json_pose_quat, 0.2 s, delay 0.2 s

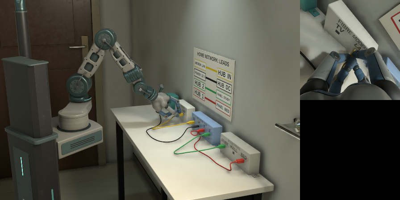R 562 -216 48, 64 -39 -66, -52 -86 0, 0, tips 0 -9 157, 23 0 157, 0 10 157, 12 0 137. Base. Camera -940 -1350 666, 72 63 -28, 66 -75 0
{"arm": {"position": [0.562, -0.216, 0.048], "rotation": [0.110, 0.877, -0.245, 0.398], "gripper": 0.000, "thumb": [0.000, -0.009, 0.157], "index": [0.023, 0.000, 0.157], "middle": [0.000, 0.010, 0.157], "ring": [0.012, 0.000, 0.137]}, "base": [0.000, 0.000, 0.000]}

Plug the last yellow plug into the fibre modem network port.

{"arm": {"position": [0.582, -0.228, 0.052], "rotation": [0.111, 0.873, -0.244, 0.408], "thumb": [0.000, 0.004, 0.149], "index": [0.022, 0.000, 0.157], "middle": [0.000, -0.009, 0.145], "ring": [0.011, 0.000, 0.137]}}
